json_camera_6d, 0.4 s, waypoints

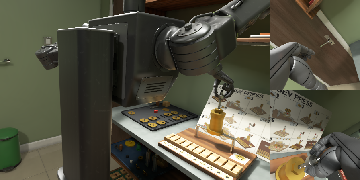R 393 24 816, -5 97 24, 99 8 -10, 26, tips 13 17 105, 20 55 105, 5 56 105, -9 35 48, -18 35 42. L -187 -238 1182, 11 85 52, -46 50 -73, 81, tips 13 10 103, 18 -89 104, 3 -90 105, -11 -90 102, -24 -88 86. Base. Camera 1304, 6 -97 -24
{"right": {"position": [0.393, 0.024, 0.816], "rotation": [0.119, -0.230, 0.966, 0.992, 0.079, -0.103], "gripper": 0.026, "thumb": [0.013, 0.017, 0.105], "index": [0.020, 0.055, 0.105], "middle": [0.005, 0.056, 0.105], "ring": [-0.009, 0.035, 0.048], "little": [-0.018, 0.035, 0.042]}, "left": {"position": [-0.187, -0.238, 1.182], "rotation": [0.884, 0.159, -0.440, -0.456, 0.505, -0.733], "gripper": 0.081, "thumb": [0.013, 0.010, 0.103], "index": [0.018, -0.089, 0.104], "middle": [0.003, -0.090, 0.105], "ring": [-0.011, -0.090, 0.102], "little": [-0.024, -0.088, 0.086]}, "base": [0.000, 0.000, 0.000]}

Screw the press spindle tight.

{"right": {"position": [0.391, 0.024, 0.815], "rotation": [-0.734, -0.205, 0.647, 0.676, -0.137, 0.724], "gripper": 0.035, "thumb": [0.013, 0.015, 0.105], "index": [0.020, 0.062, 0.105], "middle": [0.005, 0.062, 0.105], "ring": [-0.009, 0.034, 0.050], "little": [-0.018, 0.033, 0.046]}, "left": {"position": [-0.187, -0.239, 1.180], "rotation": [0.884, 0.159, -0.440, -0.456, 0.506, -0.733], "gripper": 0.081, "thumb": [0.013, 0.010, 0.103], "index": [0.018, -0.089, 0.104], "middle": [0.003, -0.090, 0.105], "ring": [-0.011, -0.090, 0.102], "little": [-0.024, -0.088, 0.086]}, "base": [0.000, 0.000, 0.000]}
